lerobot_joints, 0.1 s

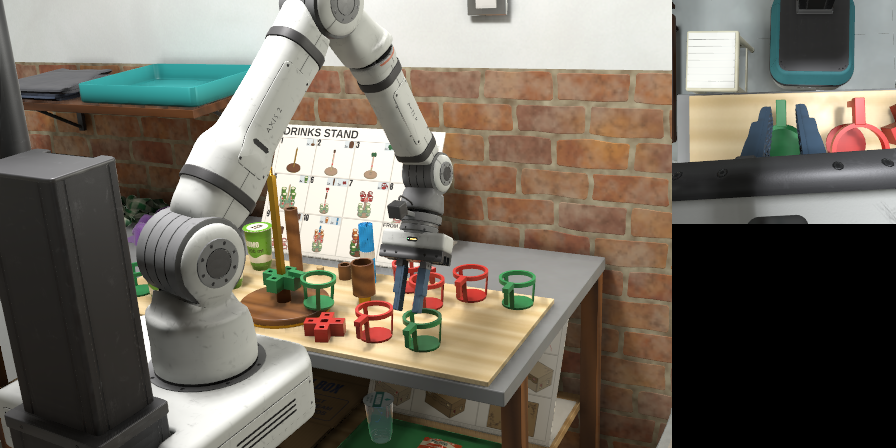R joints 12 38 113 -10 57 -11, 428 -114 101, -48 -5 -87, -10 99 0, 23. Torso joints 538. Camera -749 -794 714, 78 54 -32, 54 -84 -8
{"j1.pos": 12.3, "j2.pos": 37.5, "j3.pos": 113.5, "j4.pos": -10.1, "j5.pos": 57.3, "j6.pos": -10.6, "grip.pos": 21, "t1.pos": 538.0}

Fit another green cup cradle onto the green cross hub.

{"j1.pos": 13.3, "j2.pos": 39.4, "j3.pos": 112.3, "j4.pos": -9.5, "j5.pos": 58.6, "j6.pos": -9.1, "grip.pos": 21, "t1.pos": 538.0}
